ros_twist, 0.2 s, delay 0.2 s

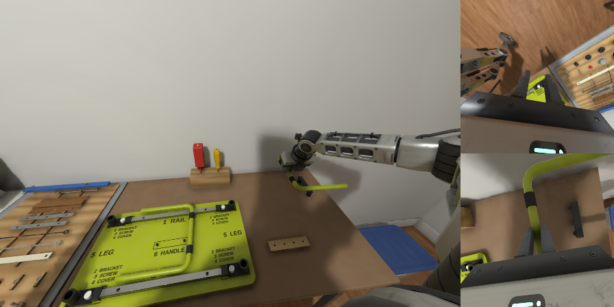R 483 -489 130, 40 -14 -91, -34 -94 -1, 15. L 278 400 264, 1 -1 -100, 92 39 0, 29. Base. Head -25 34. Camera 119 -38 563, 75 -36 -55, -43 -90 0

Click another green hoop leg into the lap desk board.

right_twist: {linear: {x: -0.002, y: -0.002, z: 0.000}, angular: {x: 0.00, y: 0.00, z: 0.00}}
right_gripper: {position: 0.000}
left_twist: {linear: {x: 0.002, y: -0.001, z: -0.002}, angular: {x: 0.00, y: 0.00, z: 0.00}}
left_gripper: {position: 0.029}
cmd_vel: {linear: {x: 0.095, y: -0.004}, angular: {z: -0.45}}
head: {pan: 0.00, tilt: 0.00}
